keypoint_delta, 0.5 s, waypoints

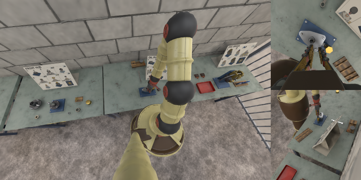R 163 919 371, 0 100 0, 74 0 67, 20. Base. Camera 1022, 0 93 38, 100 0 0

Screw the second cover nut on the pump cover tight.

R499500499538501502462501498 B501501500
